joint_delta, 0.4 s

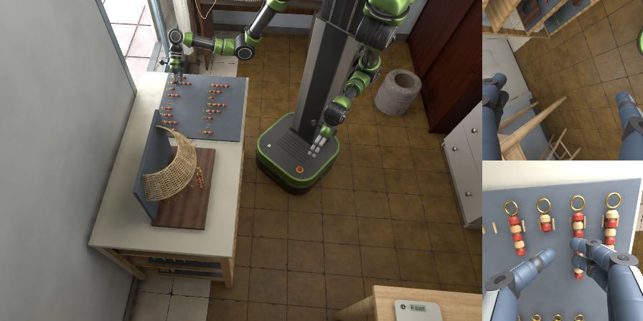R joints 46 20 86 43 -98 101, 497 -538 55, 7 -1 -100, -75 -66 -5, 18, tips 0 -18 145, 12 17 147, -12 17 146. L joints 8 -34 134 0 -108 -1, 300 251 22, 52 7 -85, -84 -11 -53, 126, tips 0 75 145, 12 -74 147, -12 -74 146. Torso joints 595. Base. Camera 1151 572 1340, -36 -35 -86, -70 71 0

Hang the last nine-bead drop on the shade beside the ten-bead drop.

R515526461482481503499t500500500i500500500m500500500 L500500500500500501500 B500500500
